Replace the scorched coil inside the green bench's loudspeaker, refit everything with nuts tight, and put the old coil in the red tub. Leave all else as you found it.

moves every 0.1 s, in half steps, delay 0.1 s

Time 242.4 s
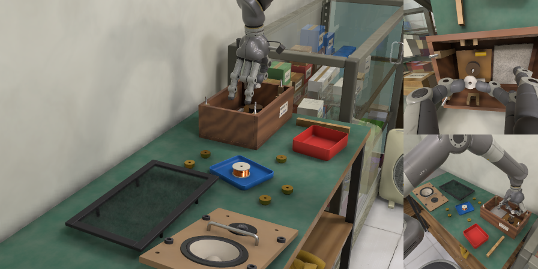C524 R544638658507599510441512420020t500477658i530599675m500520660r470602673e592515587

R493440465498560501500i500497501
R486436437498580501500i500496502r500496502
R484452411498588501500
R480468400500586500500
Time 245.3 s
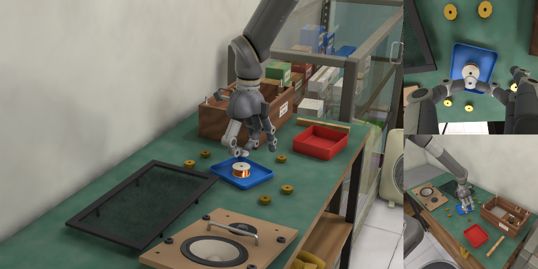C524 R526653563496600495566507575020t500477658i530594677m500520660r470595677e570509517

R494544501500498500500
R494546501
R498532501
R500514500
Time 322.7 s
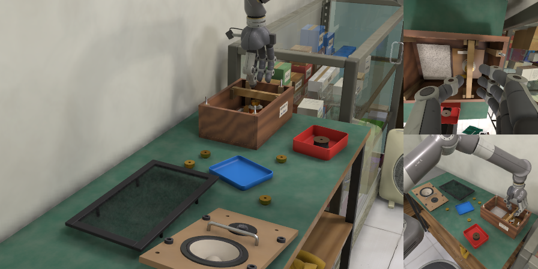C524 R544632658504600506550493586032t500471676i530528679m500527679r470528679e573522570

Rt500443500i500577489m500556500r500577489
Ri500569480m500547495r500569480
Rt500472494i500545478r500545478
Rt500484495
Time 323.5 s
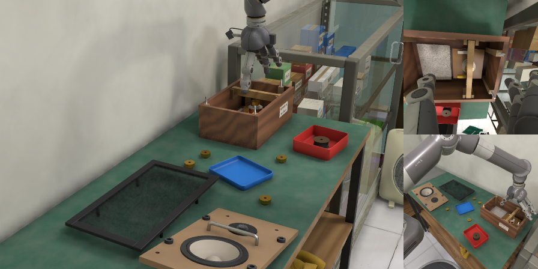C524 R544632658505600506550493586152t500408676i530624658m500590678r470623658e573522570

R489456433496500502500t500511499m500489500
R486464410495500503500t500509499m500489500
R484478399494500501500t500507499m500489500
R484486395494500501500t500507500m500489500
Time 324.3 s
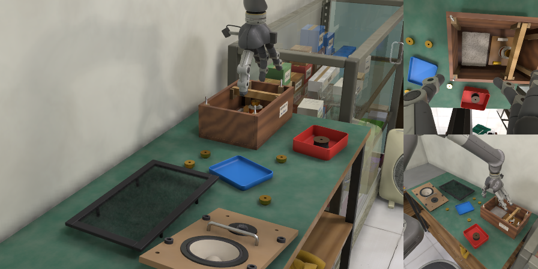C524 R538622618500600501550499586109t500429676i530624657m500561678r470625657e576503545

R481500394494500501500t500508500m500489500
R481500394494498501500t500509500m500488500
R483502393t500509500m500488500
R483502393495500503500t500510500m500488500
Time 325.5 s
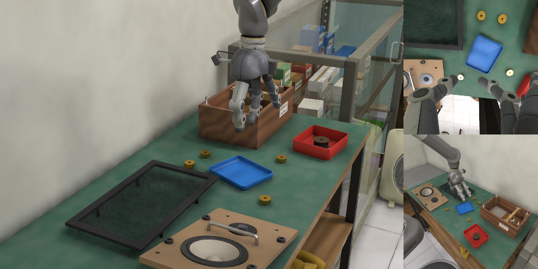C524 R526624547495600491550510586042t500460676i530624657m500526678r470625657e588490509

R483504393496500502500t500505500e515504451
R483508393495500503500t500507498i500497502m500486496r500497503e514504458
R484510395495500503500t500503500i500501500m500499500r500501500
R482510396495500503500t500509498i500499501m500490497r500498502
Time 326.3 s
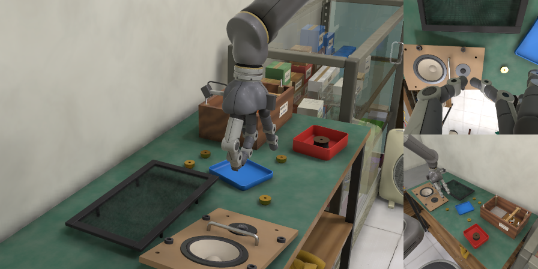C524 R518628500492599485549517585010t500480673i530622659m500513674r470621660e593493490

R485538408493498504500m500507502
R487550425496500505500
R492552447496500505500t500499500
R496544472
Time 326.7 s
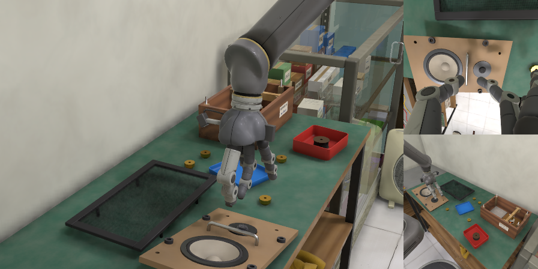C524 R515638482490598482548521585027t500474676i530624657m500524678r470625657e591499483

R498526492
R500512500498500501500
hold
hold
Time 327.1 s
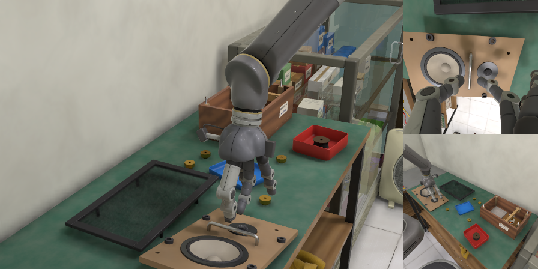C524 R515643479489597481548522585028t500473676i530624657m500524678r470625657e588503481

hold
hold
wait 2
R498518496
R496536493
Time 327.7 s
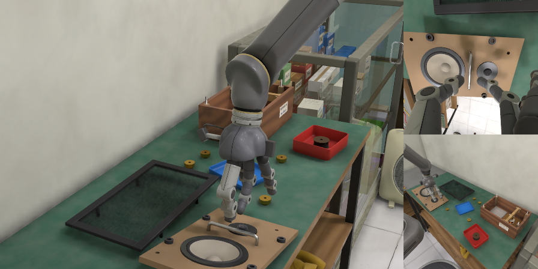C524 R515643479489597480548523585028t500473676i530624657m500524678r470625657e588503482

R494538494
R496528493e488520491
R499522494e491516491
R498520496e491514496
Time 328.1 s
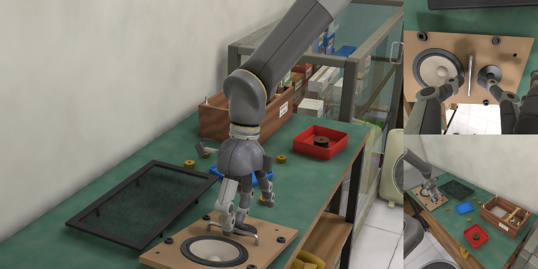C524 R514651478489597480548522585028t500473676i530624657m500524678r470625657e585508480

R497512499e495508498
Re500502500
hold
hold
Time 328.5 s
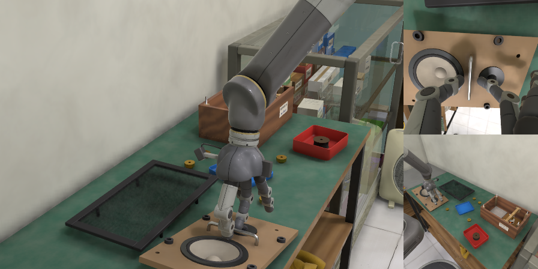C524 R514653477489597480548523585028t500473676i530624657m500524678r470625657e583510480

R500502500t500504500m500496500
Rt500505500
Rt500505500m500496500
R500502500t500505500m500495500
R500502500t500505500m500496500
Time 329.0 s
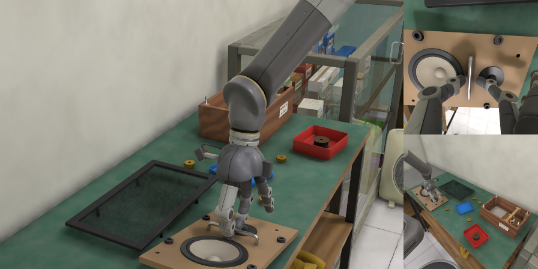C524 R514653477489597480548523585021t500477676i530624657m500521678r470625657e583510480

R500502500t500505500m500496500
Rt500505500m500496500
Rt500505500m500496500
Rt500501500m500496500
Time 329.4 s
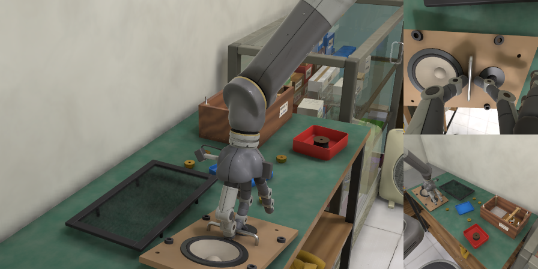C524 R514654477489597480548523585011t500482676i530624657m500516678r470625657e583510480

Rt500499500m500495500
hold
Rm500495500
Rm500495500
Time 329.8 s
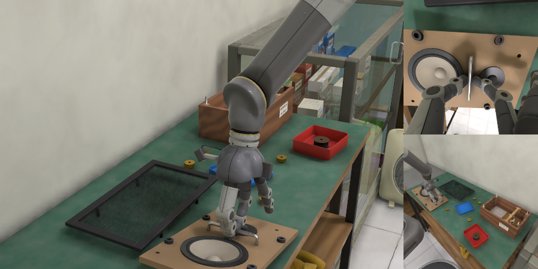C524 R514654477489597480548523585006t500482676i530624657m500511678r470625657e583510480

Rt500513495i500497503m500483492r500497503
Rt500525488i500494505m500466479r500493506
Rt500535480i500493506m500455465
Rt500532481i500492506r500492506
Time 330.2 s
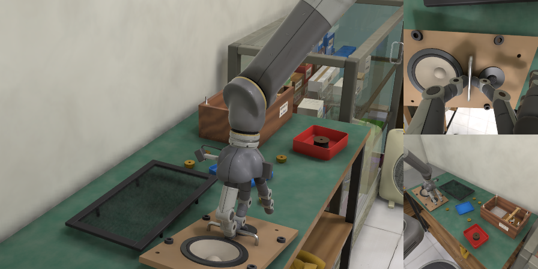C524 R514654477489597480548523585000t500484675i530622659m500508678r470623659e583510480

Rt500532482i500492506m500454466r500492506
Ri500492506r500492506
Ri500492505r500492505
Ri500492505r500492505
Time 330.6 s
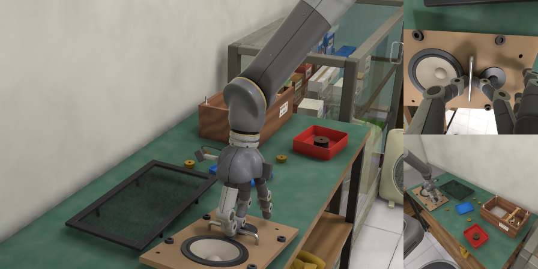C524 R514654477489597480548523585000t500486674i530613666m500508677r470613666e583510480

Ri500492505r500492505
Ri500492505r500492505
R499498498i500492505r500492505
R497494495502500499500
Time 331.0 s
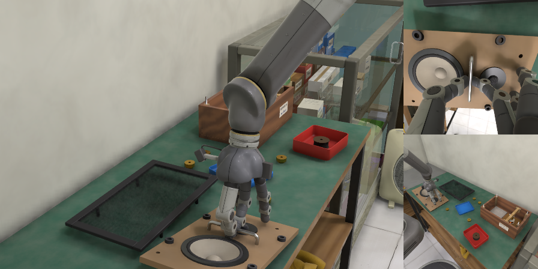C524 R514654477489597480548523585000t500487674i530603672m500508677r470604672e583510480

R495490491505500497500
R493486488511500494500
R493484488512500493500r500500499
R493484488514500492500
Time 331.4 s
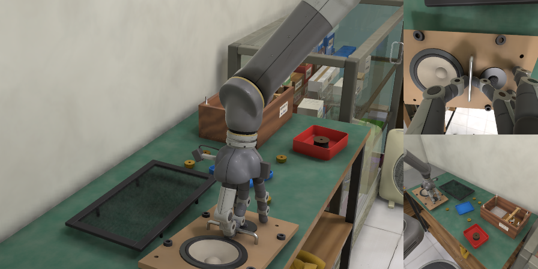C524 R513653476492598485549517586000t500486675i530598675m500508677r470598675e585512475

R494482489514500492500
R495480491511500494500r500496501
R494474494507500496500
R497456499
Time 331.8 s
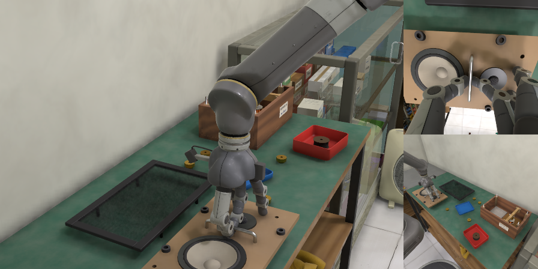C524 R512650474498600496549505587000t500486675i530598675m500508677r470598675e588517467

R499446498
R501452502
R503464501
R500478500
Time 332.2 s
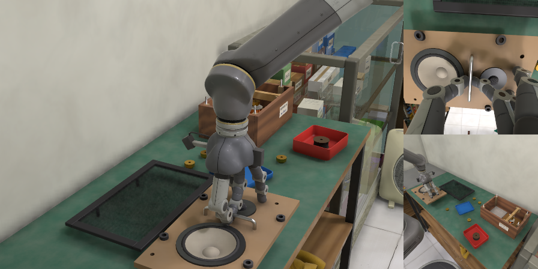C524 R511641474499600498549503587000t500486675i530598675m500508677r470596675e591513467

hold
hold
hold
R506486536
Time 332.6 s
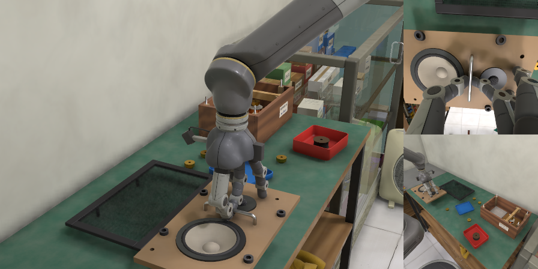C524 R511640473499600498549502587000t500486675i530598675m500508677r470596675e592512468

R512478573497500504500
R517474600
R519474606496500502500
R519474606
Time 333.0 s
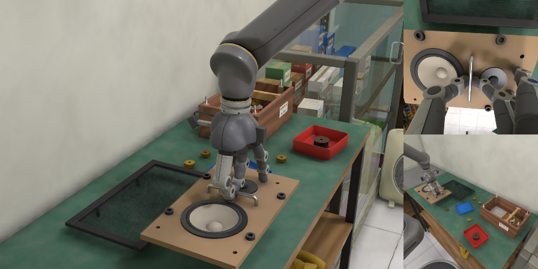C524 R514636489498600497549503587000t500486675i530598675m500508677r470596675e591507473

R519474606
R520474608
R519474606
R518474604e489482547
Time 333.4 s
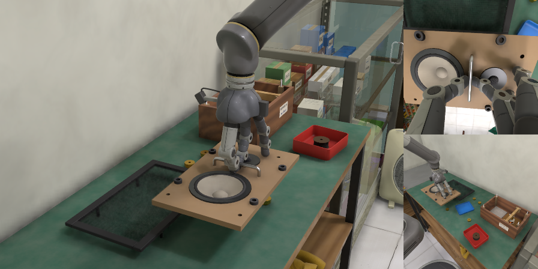C524 R518632513498600497549504587000t500486675i530598675m500508677r470595675e589499485

R519474606e489484547
R517474607e489482556
R519474606e491484559
R519474606e491486559
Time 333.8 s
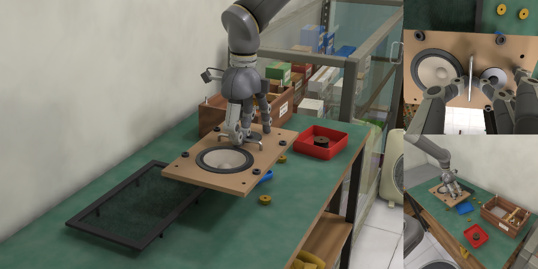C524 R521628536498600497549504587000t500486675i530598675m500508677r470595675e587496496

R518472604e491488559
R518472604498502501500e491490559
R519474606e492494561
R519474606e490496562
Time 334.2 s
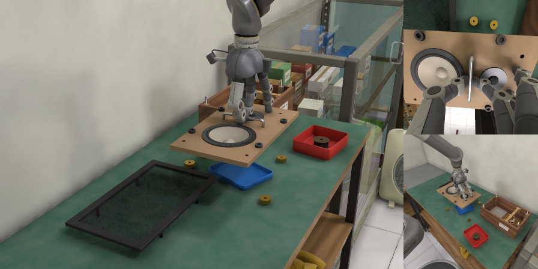C524 R525623559498600497550504587000t500486675i530598675m500508677r470595675e585493508

R519474606e490498562
R518474604e492502561
R519474606e493504563
R519474606e491506564
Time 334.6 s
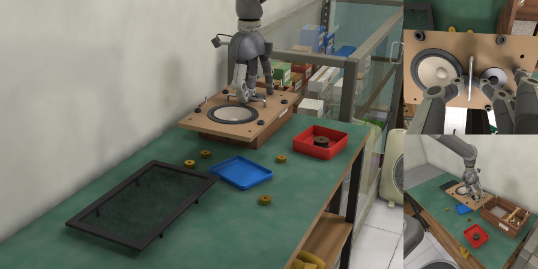C524 R529619583498600496550504587000t500486675i530598675m500508677r470595675e582494521

R519476606e492510566
R518476604e493514567
R516476605497500504500e493516567
R519476606e494518569
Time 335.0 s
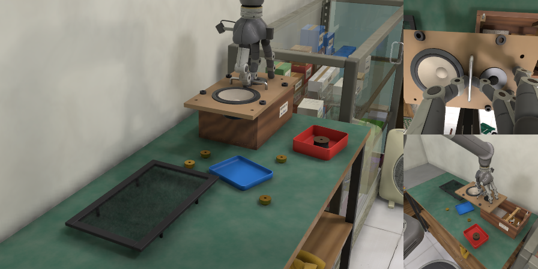C524 R533615606498600496550504587000t500486675i530598675m500508677r470595675e580496534

R519480606e496520573
R519480606e497526574
R519484606e500530575
R519488606e502534579
